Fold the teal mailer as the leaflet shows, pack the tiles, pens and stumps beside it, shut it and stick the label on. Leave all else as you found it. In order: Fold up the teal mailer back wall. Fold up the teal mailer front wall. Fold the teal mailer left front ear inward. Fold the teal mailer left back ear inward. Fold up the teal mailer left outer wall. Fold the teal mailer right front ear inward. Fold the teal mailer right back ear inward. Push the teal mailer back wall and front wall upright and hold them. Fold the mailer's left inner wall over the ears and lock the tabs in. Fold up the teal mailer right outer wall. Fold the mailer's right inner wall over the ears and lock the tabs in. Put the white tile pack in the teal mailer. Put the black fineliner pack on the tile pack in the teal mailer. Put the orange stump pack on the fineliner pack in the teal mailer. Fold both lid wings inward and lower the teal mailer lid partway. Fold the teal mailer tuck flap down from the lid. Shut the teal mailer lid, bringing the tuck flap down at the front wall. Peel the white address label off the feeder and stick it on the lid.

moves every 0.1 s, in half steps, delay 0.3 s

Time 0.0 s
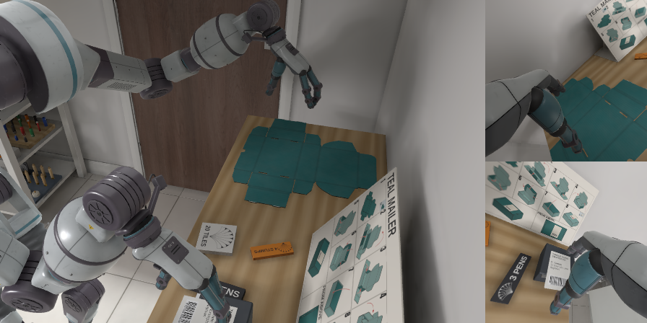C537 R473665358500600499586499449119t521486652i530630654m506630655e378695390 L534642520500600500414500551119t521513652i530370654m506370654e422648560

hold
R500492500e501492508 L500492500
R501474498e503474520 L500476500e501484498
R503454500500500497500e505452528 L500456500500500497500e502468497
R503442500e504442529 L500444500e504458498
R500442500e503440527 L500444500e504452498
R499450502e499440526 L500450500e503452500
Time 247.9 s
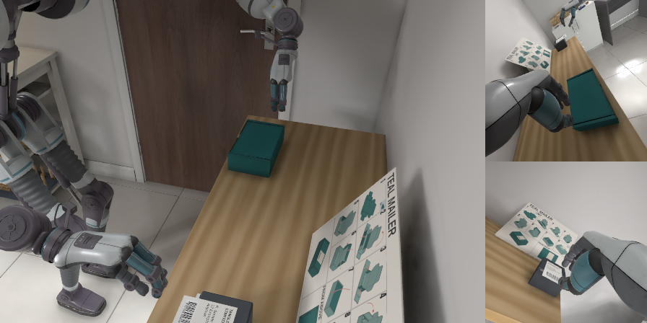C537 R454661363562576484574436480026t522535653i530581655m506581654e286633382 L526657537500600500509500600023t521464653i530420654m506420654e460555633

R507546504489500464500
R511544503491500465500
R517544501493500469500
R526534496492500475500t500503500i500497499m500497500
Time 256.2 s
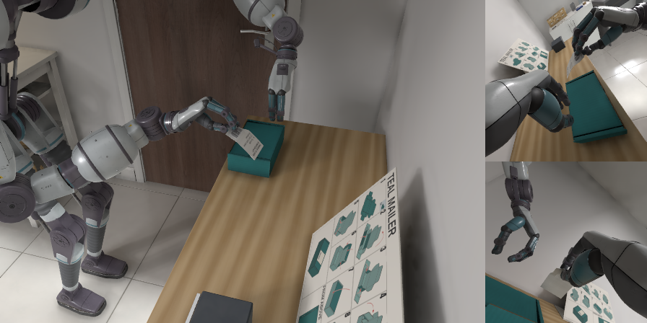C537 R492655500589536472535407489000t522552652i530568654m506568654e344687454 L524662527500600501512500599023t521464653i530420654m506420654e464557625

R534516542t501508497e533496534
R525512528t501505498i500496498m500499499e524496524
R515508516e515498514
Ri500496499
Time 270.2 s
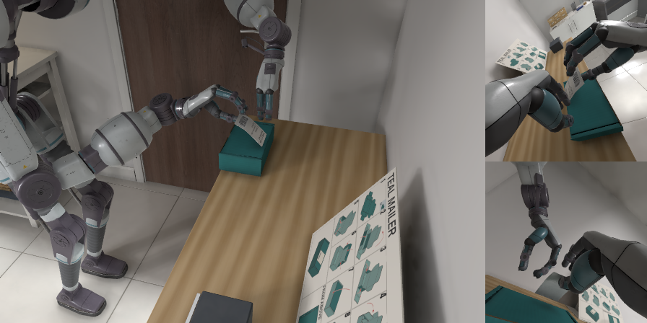C537 R495657517589538473534408484026t521535654i530581655m506581655e348688468 L515663532500600500509500600024t522464653i530420654m506420654e458562637

R489530504 L486514460e515492473
R489530504 L482518447e518490463
R490526503 L482520441e521496458
R494520502 L482522443e519504461
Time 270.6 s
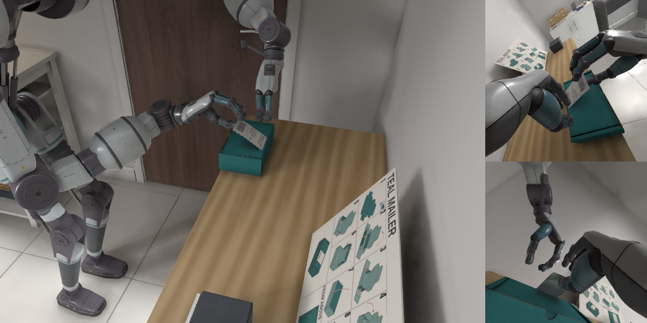C537 R493664518589538473534408484026t521535653i530581655m506581655e346688466 L514664529499600500509500600024t522464653i530420654m506420654e460562634

R496516501 L483530451e518512463
R498508501 L486528462499500498500e514512471
L490528476
L491532486
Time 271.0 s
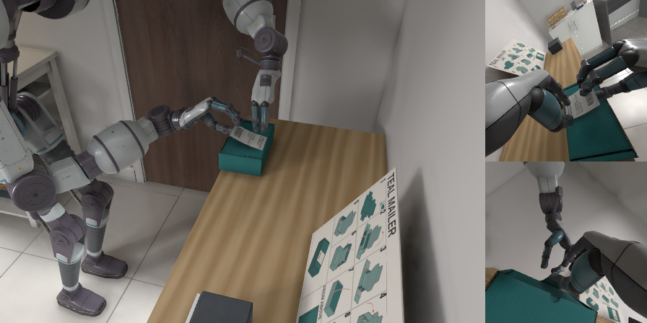C537 R491669518588538473534408484026t521535653i530581655m506581655e345689466 L510668518499600500509500600024t522464653i530420654m506420654e463562628

L498526494
L499522498
Rt501501499 L500516500
Rt501501499 L498516501
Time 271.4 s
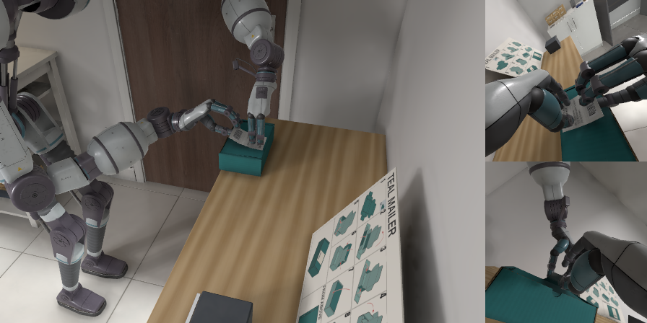C537 R491670518589538473534408484026t521535653i530581655m506581655e345689465 L508675512500600500509500600024t522464653i530420654m506420654e466565622

hold
hold
R502500501501500504500 Lt499499500
R502498501502500508500 Lm500500501
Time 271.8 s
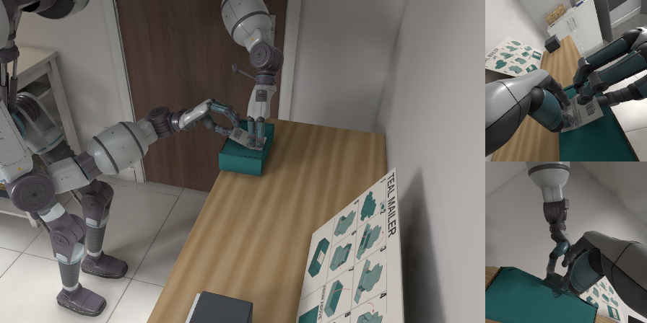C537 R491670518589538473534408484027t522534653i530581655m506581655e345689465 L508676512500600500509499600024t522465653i530420654m506420654e466565622

R504498499505500515500
R504498499506500521500 Li500499501
R506500498508500525500
R506500498508500527500t500501501e499500525
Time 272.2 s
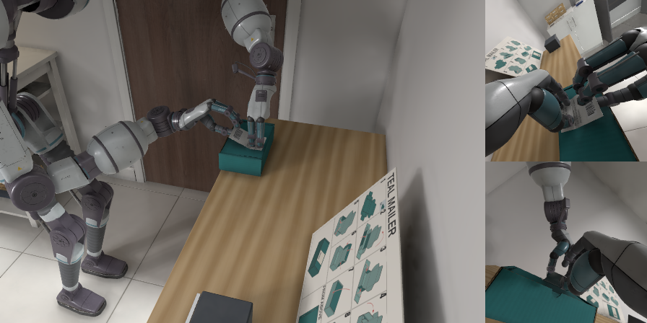C537 R491670518588540473537409483026t522535653i530581655m506581655e345689466 L508676512500600501509499600024t521465653i530420654m506420654e466565622

R506500498508500527500e517496507 Lt499498499
R506498500508498527500e532494490
R504500499506498527500
R502500499506500525500e523496507 Li501498500
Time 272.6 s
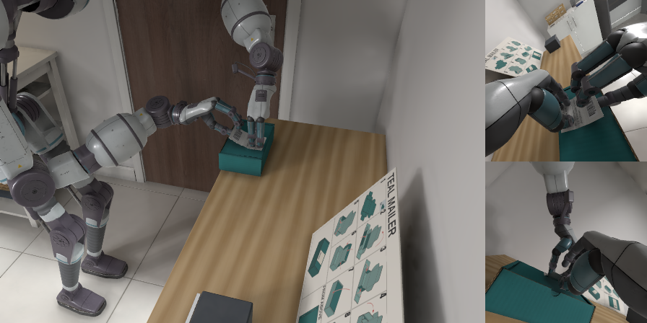C537 R492670518578557476553418478025t522535653i530581655m506581655e344689472 L508676512500600500509500600024t521465654i530420655m506420655e466565622

R501500502506500519500e522496504 Lt500499500m500498501
R499498502505500515500t499499500e522494491
R497500503503500510500e521496485 Li500498501
R496498501502500506500e517496482 Lm500498501
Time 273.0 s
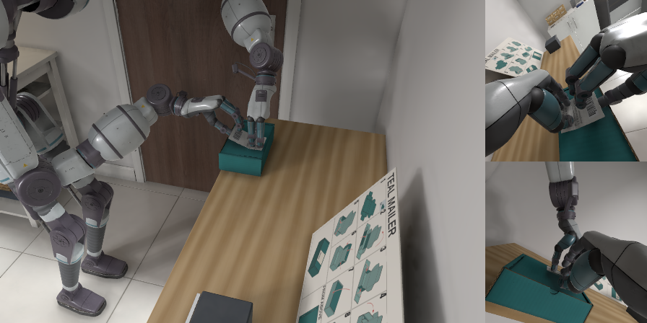C537 R492671518567571479567430475024t522536654i530581655m506581655e350688471 L508676512500600500509500600023t521464653i530421654m506421654e466566622

Rt500498500e509498487
R500498500 Li500497501
Lm500497501
hold
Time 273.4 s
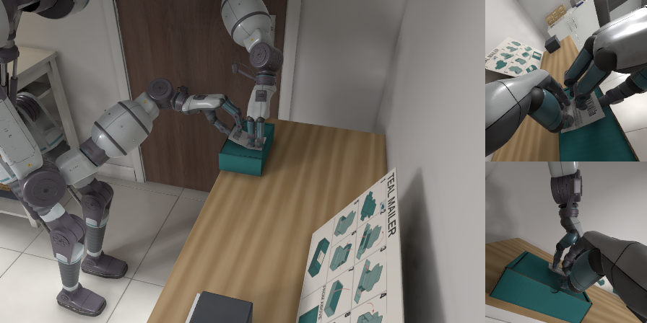C537 R491671519563575480571434473025t521535654i530581655m506581655e353687468 L508676512500600500509500600023t521464653i530421655m506421654e466566622

hold
Li499497500
R504502499
R506502498
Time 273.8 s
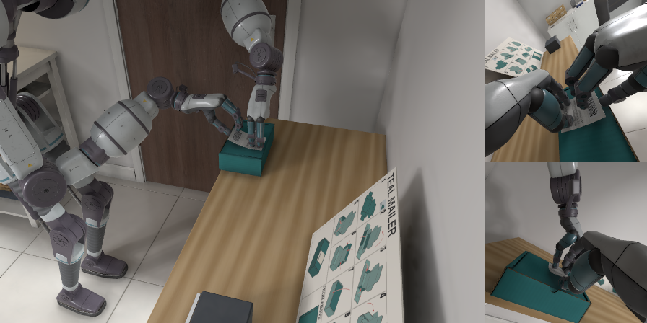C537 R490671519562576481571435473026t521535654i530581655m506581655e353687468 L508676512500600499509501600023t521464653i530420655m506420654e466566622

Lt501500501
Li500498501
Lt501501501
hold
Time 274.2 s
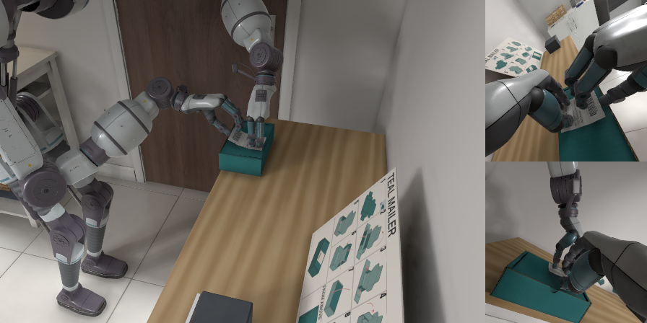C537 R491671519563576480571435473026t521535654i530581655m506581655e353687468 L508676512500600500509500600023t521464653i529419654m506420654e466566622

R500502500 Lm499498501
R498502501
R492502502 Lt500502500
R486500502
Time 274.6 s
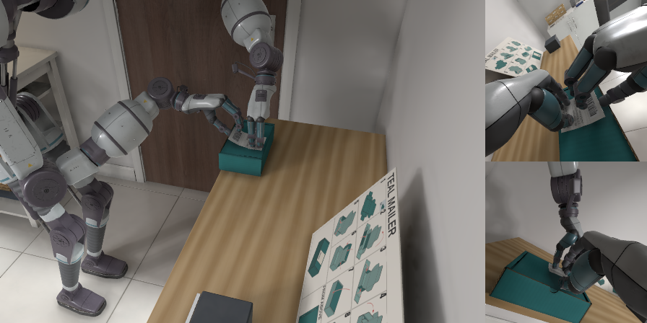C537 R491671519563576481571435473026t521535654i530581655m506581655e353687468 L508676512500600500509500600023t521463654i529419655m506420655e466565622

R478500505 Lm500498501
R470498505 Li501499500
R459492502t500498500i500502500m500503500e471504494 Lt501502500
R448484495t500494500i500506500m500506500e465506488
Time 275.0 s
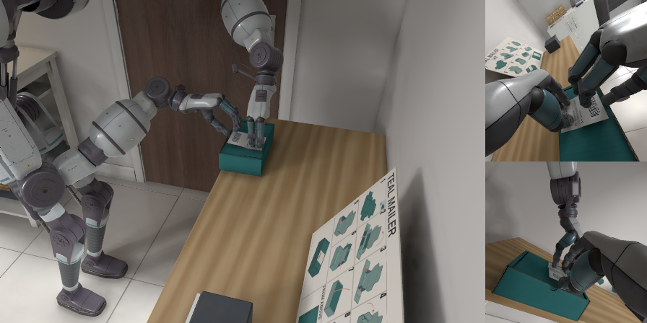C537 R488671519563576481571435473026t521535654i530581655m506581655e351688469 L508676512500600500509500600023t521464653i529420655m505420654e466566622

R440478481t500491500i500509500m500509500e458506479
R436472468t500489500i500511500m500511500e455504470 Lm500498501
R435462453t500489500i500511500m500511500e454500460 L499512502
R436460442t500489500i500511500m500511500e452498454 L497506505i500499501
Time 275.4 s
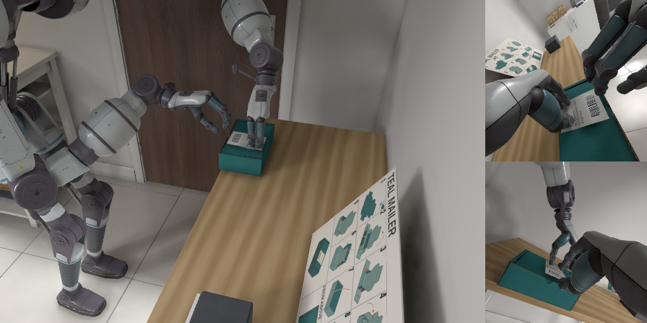C537 R477667518563575481571434473037t521529654i530586655m506586655e344689466 L508676512501600500509500600024t521464653i530420654m506420654e466566622

R437460438t500489500i500511500m500511500e454496451 L492500507t500502501
R440460441t500489500i500511500m500511500e456494453 L482492510
R449466451t500492500e465494461 L474490510t500499500m501499501
R464476465e475494472 L472494511i500501500m500501500
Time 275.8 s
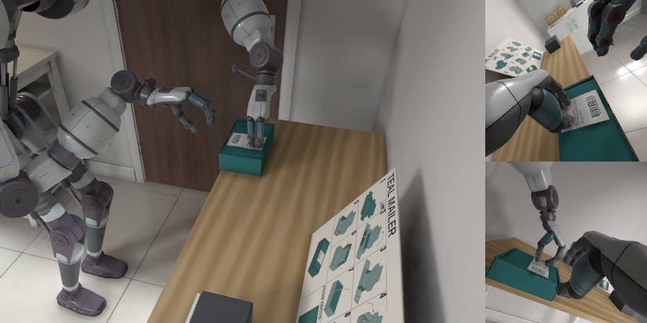C537 R463659508563576481571435473064t521516654i530600655m506601655e334689457 L507676512500600500509500600026t522465653i530419655m506419655e465565623

R479488479e485498486 L476508510i500501499
Re494498495 L485516505m500502499
R499502498 L490522503m500501499
L496516501
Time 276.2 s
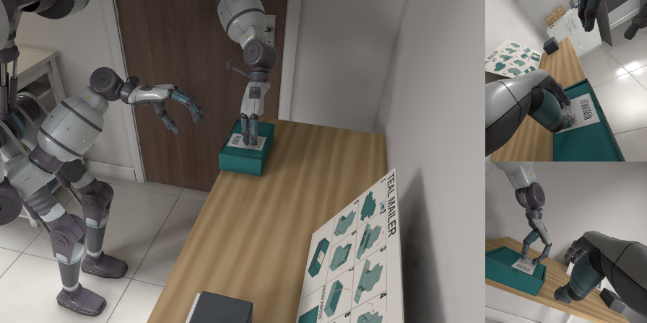C537 R455653500563575481571434474079t521508654i530608655m506608655e328688450 L502674514501600500509500600025t522465653i530419655m506419655e464562626

L496512501t499499500
L496506501
L492498502
L485490505
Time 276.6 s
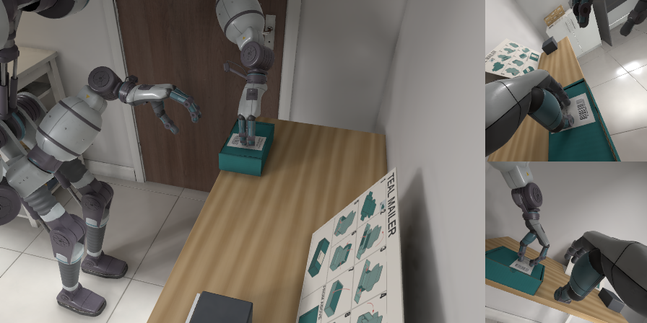C537 R455653500563576481571435473079t521508654i530608655m506608655e328687450 L501676515501600500509500600024t521465653i530420654m506420654e464563626

L479488506500498500500t501500500
L475496508
L479508506
L486518502
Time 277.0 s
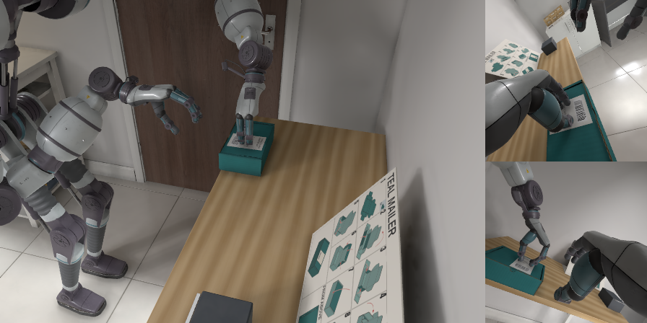C537 R455653500563576481571435473079t521508654i530608655m506608655e328688450 L498674515500600500509500600024t521464653i530420654m506420654e463560627

L494520502
L496516501
hold
L497506503
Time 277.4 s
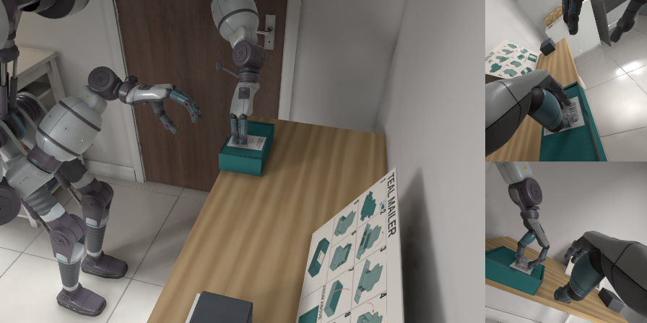C537 R455653500563576481571435473079t521508654i530608655m506608655e328688450 L495676516500600500508500600024t521464653i530420654m506420654e463560628

L493500504
L487492504e493500517
L481488506e491502519
L479494506e491506519
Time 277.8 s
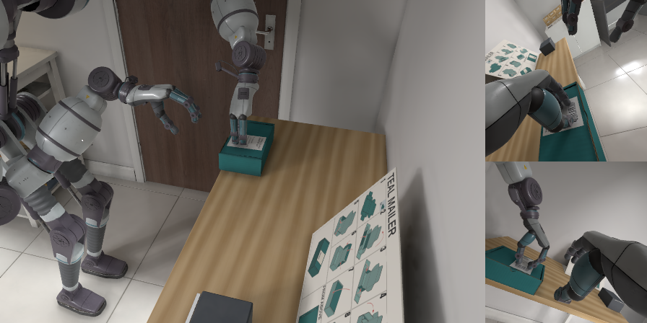C537 R455654500562576481571435473079t521508654i530608655m506608655e328688450 L494676516500600501508499600023t521464653i530420654m506420654e463559628

L483506505
L488518502
L496520499
L500516500
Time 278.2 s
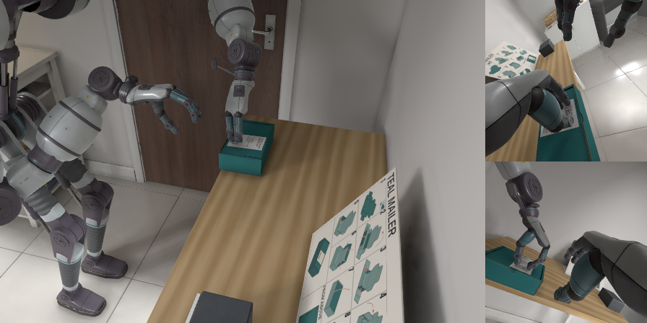C537 R455653500563576481571435473079t521508654i530608655m506608655e328688450 L490675518500600500508500600024t521464653i530420654m506420654e461560632

L499518502
hold
L501512502
L501504502m500499501
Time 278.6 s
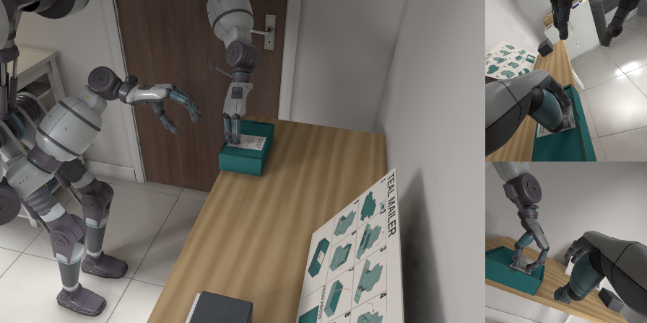C537 R455653500563576481571435473079t521508654i530608655m506608655e328688450 L490676518501600501508499600024t521465653i530420654m506420654e461561631

L499488502i499499501
L500468506
L501448518t500504500i500496500m500496500
L503442537t500508500i500493500m500493500
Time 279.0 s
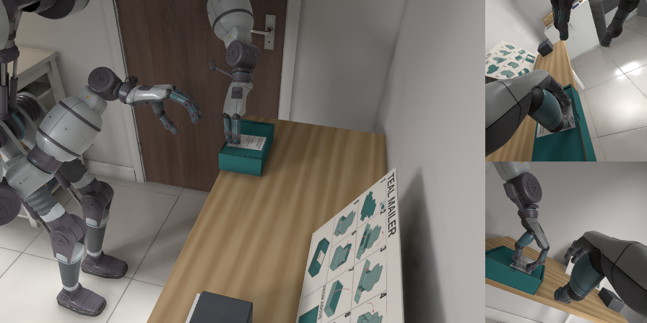C537 R455654500562576481571435473079t521508654i530608655m506608655e328688450 L490676518500600501508499600024t521464653i530420655m506420655e461560632

L504444560t500510500i501490500m500490500
L505446578t500511500i500489500m500489500e449504580
L507448590t500511500i500489500m500489500e438516592
L509450596t500512500i500489500m500489500
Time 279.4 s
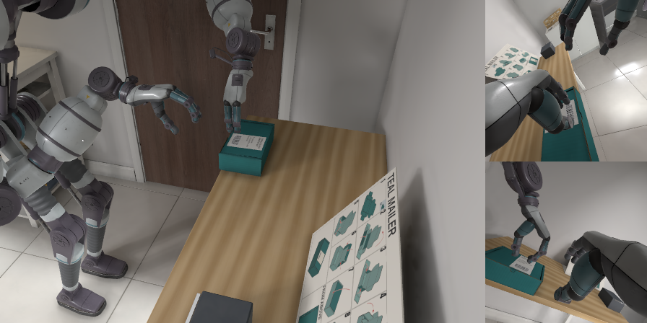C537 R455653500563576481571435473079t521508654i530608655m506608655e328688450 L490665525501600500508500600038t521471653i530413655m506413655e456555640

L508450594t500512500i500489500m500489500
L506454588t500511500i500490500m500490500
L506460574
L506472553
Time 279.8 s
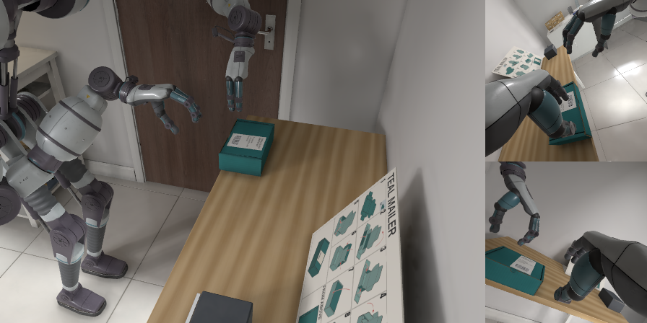C537 R455654500563576481571435474079t521508654i530608655m506608655e328687450 L492654544501600500508500600066t521485653i530398655m506399655e443558658

L503484530
L502494512
hold
hold
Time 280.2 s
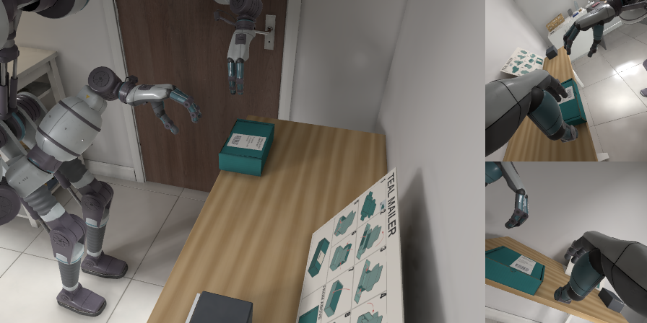C537 R455653500563576481571435474079t521508654i530608655m506608655e328687450 L493647556501600500508500600079t521492653i530392655m506392655e434558666

hold
L500500500
hold
R498500501
hold
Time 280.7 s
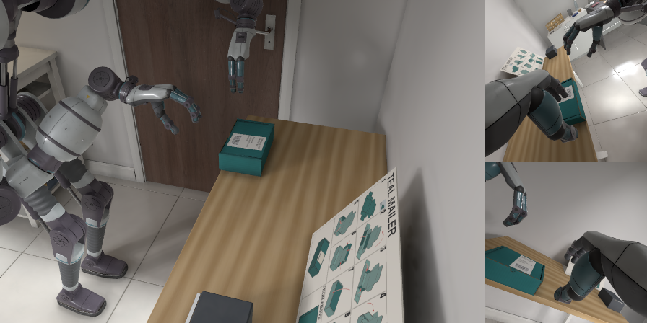C537 R455653500563576481571435473079t521508654i530608655m506608655e328687450 L493647556500600500508500600079t521492653i530392655m506392655e434558666

R498500501
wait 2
R511508507t500499500i500501500m500501500
R526518517
R545532530
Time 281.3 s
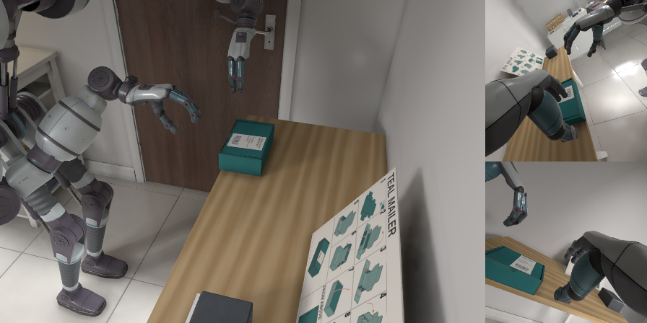C537 R455653500563576481571435473079t521508654i530608655m506608655e327687450 L493647556500600500508500600079t521492653i530392655m506392655e434558666

R560546540e539508532
R573554547e549506535
R579554551e552504539
R579554551e550500541
